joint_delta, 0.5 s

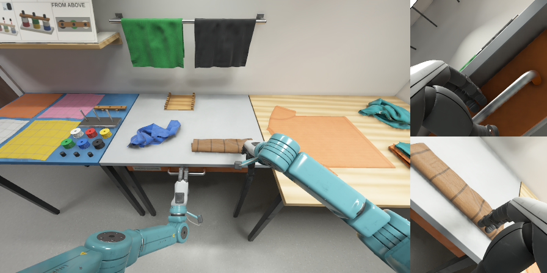R joints 45 32 -47 118 18 -91 53, 515 -151 817, 1 0 -100, 100 -1 1, 96, tips 15 -10 124, 21 103 125, 4 104 125. L joints 41 0 -100 30 -77 -87 151, 559 87 681, 96 -1 -27, -27 0 -96, 32, tips 15 -24 124, 21 -70 125, 4 -70 125. Torso joints 234. Base. Head 0 45. Camera 180 0 1291, 71 0 -71, 0 -100 0

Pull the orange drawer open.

Rt500500500i500502500m500500500 L500500500500500500500484t500492500i500508500m500509500 E500500
